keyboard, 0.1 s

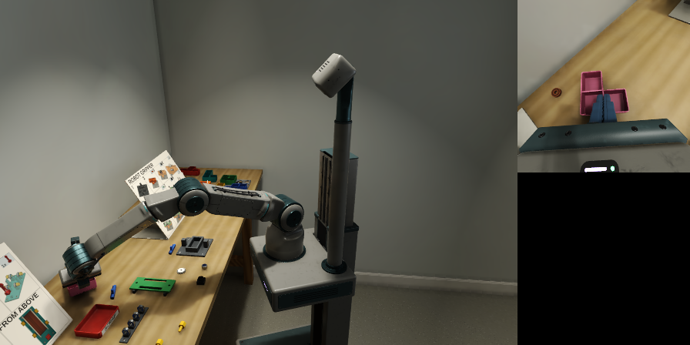R -610 731 942, -39 76 52, 81 1 59, 1. Base. Camera 771, -1 35 93, 100 2 0

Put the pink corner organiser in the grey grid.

> r10 x1
